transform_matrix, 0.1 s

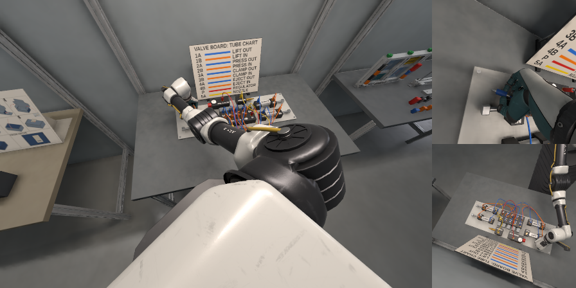R 585 -359 16, -20 27 -94, 51 -79 -34, 2, tips 18 33 106, 19 58 107, 7 44 70, -10 40 62, -21 39 55. Base. Head -45 60. Camera 41 -51 695, 35 -35 -87, -71 -71 0
matrix: 0.837 0.507 -0.204 0.585 0.546 -0.792 0.273 -0.359 -0.023 -0.340 -0.940 0.016; gripper: 0.002; thumb: 0.018 0.033 0.106; index: 0.019 0.058 0.107; middle: 0.007 0.044 0.070; ring: -0.010 0.040 0.062; little: -0.021 0.039 0.055
base: 0.000 0.000 0.000
head: -0.784 1.047

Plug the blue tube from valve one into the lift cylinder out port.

matrix: 0.838 0.507 -0.203 0.586 0.546 -0.793 0.272 -0.360 -0.023 -0.339 -0.941 0.022; gripper: 0.000; thumb: 0.019 0.045 0.100; index: 0.021 0.046 0.101; middle: 0.007 0.044 0.067; ring: -0.010 0.041 0.060; little: -0.021 0.040 0.054
